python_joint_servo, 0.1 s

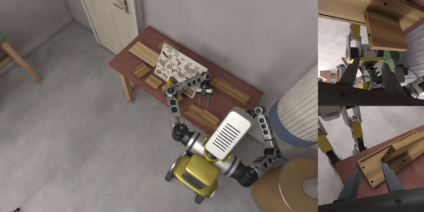R joints 63 23 -57 85 105 -101 78, 392 -26 154, -49 44 -75, 36 89 29, 45. L joints 77 47 -78 77 130 -111 48, 389 215 180, -65 -44 -62, 29 -90 33, 45. Torso joints 398. Base. Camera -346 71 1580, 34 26 -90, 58 -81 -2
right.servo_j([1.103, 0.402, -1.003, 1.491, 1.827, -1.761, 1.359])
right.gripper.move(0.045)
left.servo_j([1.350, 0.829, -1.354, 1.350, 2.261, -1.944, 0.839])
left.gripper.move(0.045)
torso.move(0.398)
base.move(0.000, 0.000, 0.000)

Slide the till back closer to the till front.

right.servo_j([1.087, 0.518, -1.012, 1.571, 1.751, -1.766, 1.319])
left.servo_j([1.352, 0.828, -1.357, 1.347, 2.262, -1.944, 0.837])
